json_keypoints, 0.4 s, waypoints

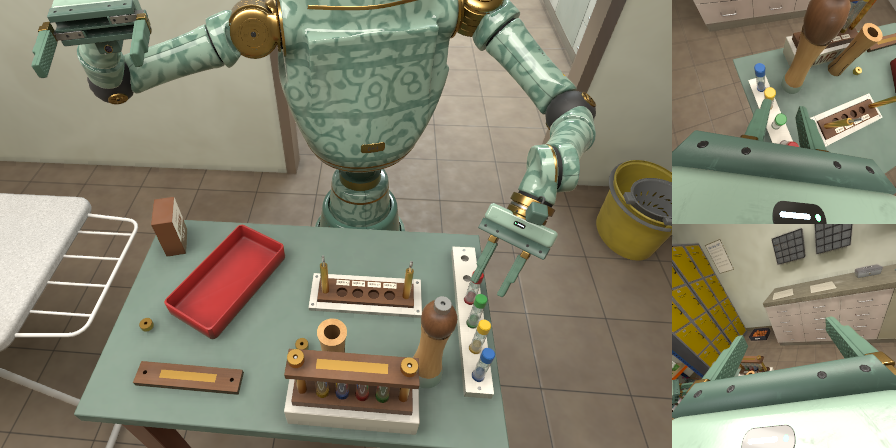R 414 -445 510, 99 -1 -13, -1 -100 -2, 110. L 618 94 156, 48 -52 -71, -73 -68 1, 36. Base. Camera 1015 -212 808, -66 9 -75, 16 99 -3
{"right": {"points": [295.4, -443.7, 524.9, 415.2, -379.9, 510.9, 413.6, -509.9, 508.9]}, "left": {"points": [561.3, 157.0, 241.3, 597.9, 75.4, 156.5, 639.0, 113.6, 156.1]}, "base": [0.0, 0.0, 0.000]}

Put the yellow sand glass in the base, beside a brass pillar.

{"right": {"points": [295.5, -444.0, 524.8, 415.3, -380.2, 510.8, 413.7, -510.1, 508.8]}, "left": {"points": [590.6, 155.5, 224.9, 630.5, 75.4, 140.1, 670.3, 115.1, 140.0]}, "base": [0.0, -0.1, 0.000]}
